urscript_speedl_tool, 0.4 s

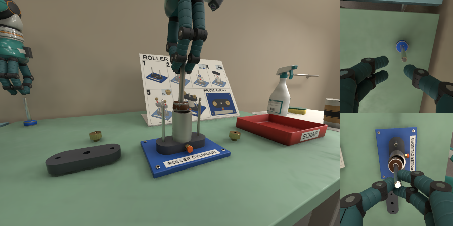R 20 -38 248, 0 100 1, 39 1 -92, 0, tips 0 -9 145, 12 9 147, -12 2 144. L -488 15 415, 0 100 -1, -39 1 92, 22, tips 0 20 145, 12 -19 147, -12 -19 147. Base. Head 1 13. Camera 141, 0 22 98, 100 0 0

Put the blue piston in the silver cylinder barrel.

speedl(in_tool([0.001, 0.000, -0.076, 0.00, -0.01, -0.01]), a=5) # right
rq_move(255) # right
set_thumb([0.000, 0.000, 0.000]) # right
set_index([0.000, 0.000, 0.000]) # right
set_middle([0.000, 0.000, 0.000]) # right
speedl(in_tool([0.011, 0.015, -0.001, 0.00, 0.00, 0.00]), a=5) # left
rq_move(211) # left
set_thumb([0.000, 0.000, 0.000]) # left
set_index([0.000, 0.000, 0.000]) # left
set_middle([0.000, 0.000, 0.000]) # left
set_base([0.000, 0.000, 0.000])
set_head([0.00, 0.00])
